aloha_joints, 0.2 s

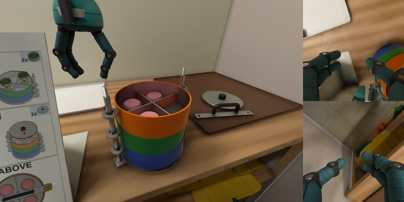R joints 82 77 -75 101 95 -81 -43, 461 -325 143, -1 -1 -100, 9 100 -1, 30, tips 0 -24 145, 12 23 146, -12 23 147. L joints 115 81 -111 120 -81 71 -12, 398 296 173, 3 10 -99, 38 -92 -9, 47, tips 0 33 146, 12 -32 147, -12 -32 147. Torso joints 480. Base. Head 24 30. Camera 190 37 260, 79 36 -50, 41 -91 0
[2.014, 1.407, -1.944, 2.089, -1.422, 1.237, -0.203, 0.38, 0.000, 0.033, 0.146, 0.012, -0.032, 0.147, -0.012, -0.032, 0.147, 1.437, 1.350, -1.314, 1.762, 1.657, -1.420, -0.755, 0.24, 0.000, -0.024, 0.145, 0.012, 0.023, 0.146, -0.012, 0.023, 0.147, 0.480, 0.000, 0.000, 0.000, 0.425, 0.525]

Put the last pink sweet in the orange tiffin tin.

[1.972, 1.546, -1.977, 2.088, -1.455, 1.216, -0.323, 0.38, 0.000, 0.033, 0.146, 0.012, -0.032, 0.147, -0.012, -0.032, 0.147, 1.436, 1.348, -1.315, 1.761, 1.657, -1.420, -0.755, 0.24, 0.000, -0.024, 0.146, 0.012, 0.023, 0.147, -0.012, 0.023, 0.147, 0.481, 0.000, 0.000, 0.000, 0.425, 0.525]
